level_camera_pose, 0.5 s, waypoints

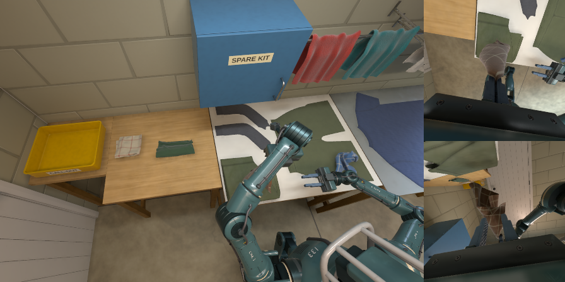R 472 881 278, -100 4 -8, 8 1 -100, 30. L 246 657 272, -1 100 -1, 100 1 8, 2. Base. Camera 1080, 2 87 49, 100 -2 0
R618720320400504492508501400030 L562664318499600499600501508002 B500500500

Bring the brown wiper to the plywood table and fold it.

L562664318499600499600501509000 B484551499
